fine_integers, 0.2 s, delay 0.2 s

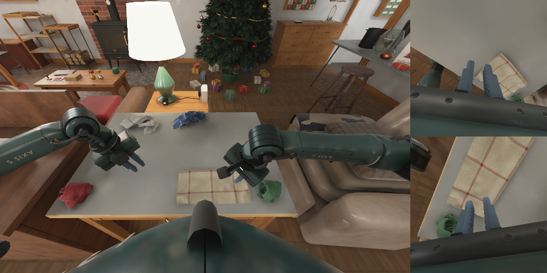R 362 -95 886, 18 14 -97, 70 68 23, 18. L 396 225 898, 11 -27 -96, 58 -76 28, 18. Base. Head 0 45. Camera 111 0 1320, 71 0 -71, 0 -100 0
36237,-9452,88615,11792,27727,3124,1779,39570,22468,89839,27024,8905,257,1781,0,0,0,-6,7865

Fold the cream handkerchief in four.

37368,-7372,89284,8814,29372,1853,1779,41721,24864,90834,29114,5635,8,1781,-1,11,0,-7,7867
